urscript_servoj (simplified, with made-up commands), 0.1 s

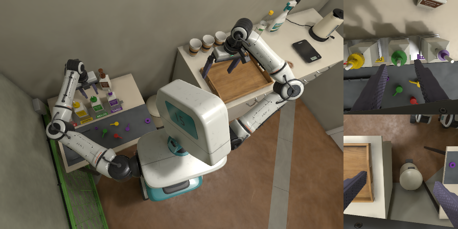R joints 156 49 -119 94 -48 111 -138, 360 -289 521, 0 0 -100, 0 100 0, 128. L joints 84 47 -75 71 83 -99 -143, 556 353 231, 0 0 -100, 22 -97 0, 52. Torso joints 400. Base. Camera -61 159 1231, 34 -22 -91, -29 -95 12
right: servoj([2.7257, 0.8527, -2.0796, 1.6443, -0.8296, 1.9381, -2.4029])
right: rq_move(0)
left: servoj([1.4666, 0.8149, -1.3067, 1.2464, 1.4422, -1.7246, -2.5027])
left: rq_move(151)
set_torso([0.400])
set_base([0.000, 0.000, 0.0000])

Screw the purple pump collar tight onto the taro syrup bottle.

right: servoj([2.7225, 0.8620, -2.0830, 1.6630, -0.8346, 1.9265, -2.3977])
left: servoj([1.4790, 0.8244, -1.3034, 1.3588, 1.4663, -1.7515, -2.1715])
set_torso([0.406])
set_base([0.000, 0.000, -0.0002])
